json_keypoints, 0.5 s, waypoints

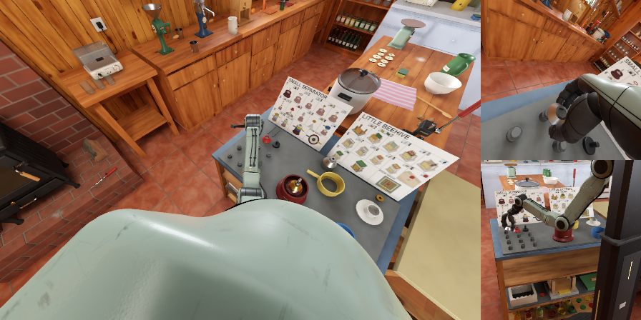R 679 304 101, 1 1 -100, 94 33 1, 51, tips 20 20 149, 31 91 150, 8 90 150, -13 49 71. Base. Camera 90 35 852, 45 26 -85, 50 -87 0
{"arm": {"points": [678.0, 303.0, 220.8, 645.6, 292.4, 100.4, 712.6, 315.5, 101.2], "thumb": [19.5, 20.5, 148.6], "index": [30.5, 90.6, 150.1], "middle": [7.7, 90.3, 149.7], "ring": [-13.3, 49.4, 71.5]}, "base": [0.0, 0.0, 0.000]}

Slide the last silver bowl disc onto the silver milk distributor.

{"arm": {"points": [633.9, 217.6, 285.9, 606.3, 211.3, 165.9, 661.1, 223.9, 165.8], "thumb": [20.5, 29.1, 147.7], "index": [30.0, 85.9, 149.6], "middle": [7.7, 86.3, 148.7], "ring": [-13.3, 50.9, 67.6]}}
